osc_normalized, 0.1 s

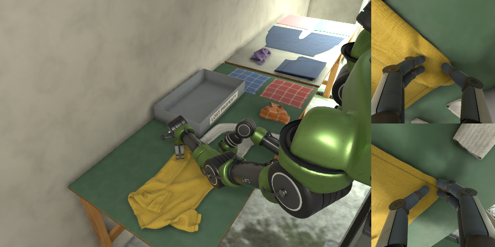R 462 -156 18, 1 0 -100, -76 -65 -1, 14, tips 0 -16 146, 12 15 147, -12 14 147. L 693 -105 20, 0 1 -100, 67 -74 -1, 32, tips 0 25 145, 12 -24 147, -12 -24 147. Base. Camera 39 663 1004, 48 -61 -62, -80 -59 -4

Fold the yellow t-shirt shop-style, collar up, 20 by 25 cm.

[0.005, 0.002, 0.069, 0.000, 0.000, 0.000, 0.25, 0.000, -0.030, -0.003, 0.000, 0.033, -0.002, 0.000, 0.032, -0.003, -0.001, 0.009, 0.065, -0.003, -0.002, 0.007, 0.96, 0.000, -0.071, -0.032, 0.000, 0.057, -0.019, 0.000, 0.054, -0.019, 0.000, 0.000, 0.000]
